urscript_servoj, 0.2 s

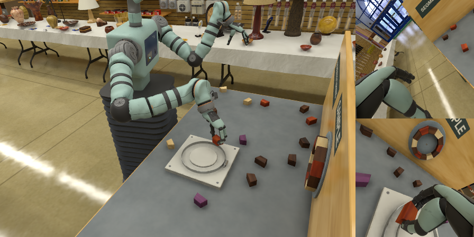R joints 26 69 -19 109 71 -108 109, 481 -442 79, 0 -1 -100, 71 -71 0, 30, tips 12 17 104, 18 61 105, 4 58 105. L joints 65 -15 32 112 43 -163 48, 520 209 238, 0 0 -100, -100 0 0, 81, tips 13 10 103, 18 -89 104, 3 -90 105. Torso joints 284. Base. Camera 551 -1176 676, -24 79 -56, 97 24 -8
servoj([0.4529, 1.2023, -0.3312, 1.8974, 1.2372, -1.8820, 1.9063]) # right
rq_move(160) # right
set_thumb([0.012, 0.017, 0.104]) # right
set_index([0.018, 0.061, 0.105]) # right
set_middle([0.004, 0.058, 0.105]) # right
servoj([1.1271, -0.2592, 0.5657, 1.9553, 0.7530, -2.8390, 0.8346]) # left
rq_move(0) # left
set_thumb([0.013, 0.010, 0.103]) # left
set_index([0.018, -0.089, 0.104]) # left
set_middle([0.003, -0.090, 0.105]) # left
set_torso([0.284])
set_base([0.000, 0.000, 0.0000])

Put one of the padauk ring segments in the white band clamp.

servoj([0.4510, 1.1854, -0.3377, 1.8829, 1.2274, -1.8996, 1.9712]) # right
rq_move(207) # right
set_thumb([0.015, 0.039, 0.098]) # right
set_index([0.018, 0.045, 0.101]) # right
set_middle([0.004, 0.052, 0.104]) # right
set_base([0.000, 0.000, 0.0001])
